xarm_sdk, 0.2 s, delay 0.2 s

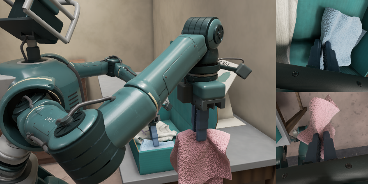R 387 -386 241, -1 0 -100, 0 -100 0, 8. L 401 -15 29, 1 -54 -84, -5 -84 54, 8. Base. Camera 148 -862 497, 22 93 -29, 97 -24 -4
right.set_servo_cartesian([387.4, -386.2, 240.8, -180.0, 0.4, 0.2])
right.set_gripper_position(61)
left.set_servo_cartesian([400.6, -15.3, 28.6, 147.6, -1.9, -2.2])
left.set_gripper_position(59)
base.move(0.0, 0.0, 0.0)

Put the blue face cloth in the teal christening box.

right.set_servo_cartesian([387.5, -386.3, 240.8, -179.9, 0.4, 0.3])
right.set_gripper_position(33)
left.set_servo_cartesian([400.5, -8.0, 27.6, 148.6, -1.4, -1.8])
left.set_gripper_position(31)
base.move(0.0, 0.1, 0.0)
